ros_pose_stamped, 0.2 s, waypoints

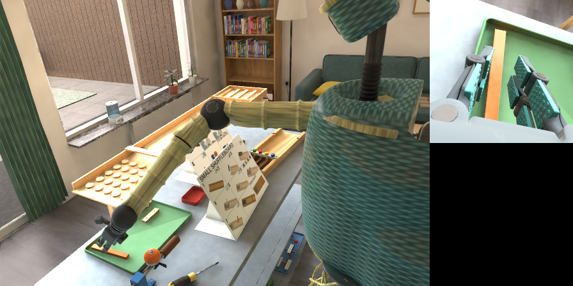R 854 330 58, 63 3 -77, 6 -100 1, 32. Base. Camera -88 845 928, 53 -72 -44, -82 -56 -8
pose: {position: {x: 0.8544, y: 0.3300, z: 0.0576}, orientation: {x: -0.941, y: -0.031, z: -0.336, w: 0.005}}
gripper: {position: 0.0320}
base: {forward: 0.0000, left: 0.0000, turn_left: 0.000}

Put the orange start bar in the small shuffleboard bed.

pose: {position: {x: 0.8546, y: 0.3300, z: 0.0583}, orientation: {x: -0.941, y: -0.044, z: -0.335, w: 0.009}}
